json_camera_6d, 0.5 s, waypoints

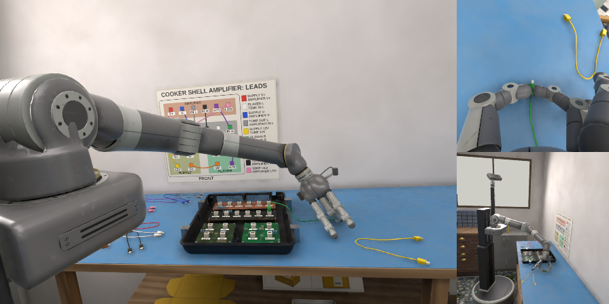R 386 230 874, 61 78 -12, -31 10 -95, 2, tips 0 -15 158, 30 116 163, 0 11 160, -30 117 163. Base. Camera 437, -8 -98 -19
{"arm": {"position": [0.386, 0.230, 0.874], "rotation": [0.728, -0.617, -0.298, -0.307, 0.096, -0.947], "gripper": 0.002, "thumb": [0.000, -0.015, 0.158], "index": [0.030, 0.116, 0.163], "middle": [0.000, 0.011, 0.160], "ring": [-0.030, 0.117, 0.163]}, "base": [0.000, 0.000, 0.000]}

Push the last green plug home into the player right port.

{"arm": {"position": [0.384, 0.208, 0.869], "rotation": [0.728, -0.618, -0.298, -0.307, 0.095, -0.947], "gripper": 0.000, "thumb": [0.000, -0.010, 0.155], "index": [0.030, 0.101, 0.173], "middle": [0.000, 0.002, 0.155], "ring": [-0.030, 0.102, 0.173]}, "base": [0.000, 0.000, 0.000]}
